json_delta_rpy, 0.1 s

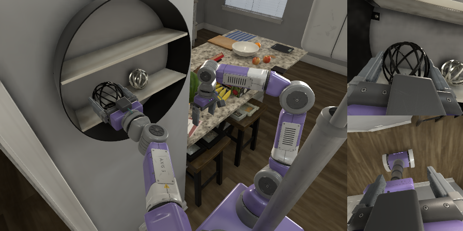R 385 -175 1375, 0 0 -100, 0 -100 0, 94. L 505 175 1609, 99 0 14, 0 -100 0, 89. Camera -29 392 2006, 54 -51 -67, -69 -72 -1

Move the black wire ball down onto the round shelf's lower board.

{"left": {"position": {"x": 6.2, "y": 0.4, "z": -2.2}, "grip": 0.90}}
